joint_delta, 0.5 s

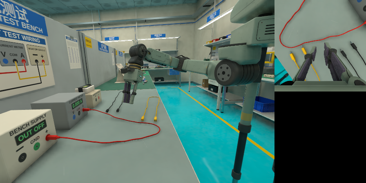R joints 60 93 -75 118 -76 81 -11, 674 71 91, 13 34 -93, 94 -34 1, 24. Torso joints 591. Base. Camera 441 621 265, 32 -92 -22, -95 -31 -5

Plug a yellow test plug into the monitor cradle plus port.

R540454507562547546312500 B500500500
